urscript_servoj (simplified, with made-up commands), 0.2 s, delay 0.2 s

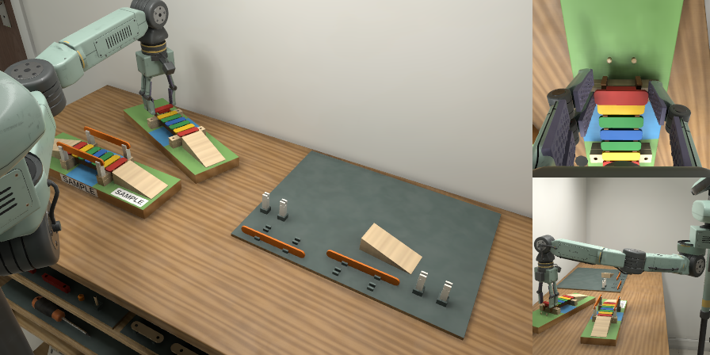R joints -49 99 86 52 85 98 108, 844 254 85, 0 0 -100, 92 -38 0, 57. Torso joints 618. Base. Camera -32 -551 693, 71 38 -60, 49 -87 2
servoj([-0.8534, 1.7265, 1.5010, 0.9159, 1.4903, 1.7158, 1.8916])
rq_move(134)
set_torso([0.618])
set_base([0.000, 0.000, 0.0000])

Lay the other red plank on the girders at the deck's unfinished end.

servoj([-0.8599, 1.7091, 1.5088, 0.9311, 1.4973, 1.6983, 1.8852])
rq_move(154)
set_base([0.000, 0.000, -0.0001])
